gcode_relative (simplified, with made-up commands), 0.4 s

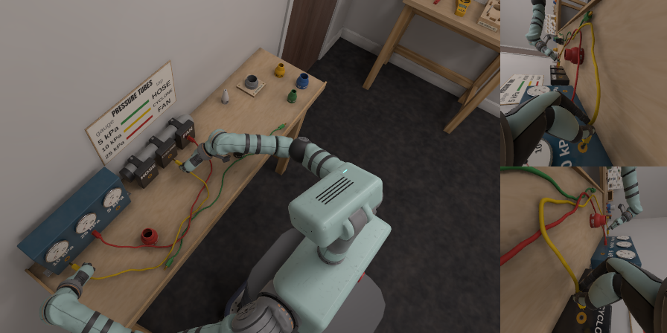R 625 -42 51, 63 5 -78, -8 100 0, 0, tips 11 31 105, 13 46 106, 5 38 53. L 579 444 50, 58 7 -81, -12 99 0, 0, tips 13 -32 104, 13 -48 105, 5 -38 52. Base. Camera 79 367 1214, 27 -43 -86, -76 -65 9

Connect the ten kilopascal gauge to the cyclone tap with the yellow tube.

T1 G91 G1 X0.3 Y-1.8 Z-0.9
T2 G91 G1 X-0.4 Y-0.6 Z0.3
T2 M100 (thumb) 0.6 -1.2 -0.5
T2 M100 (index) 1.3 2.3 -1.0
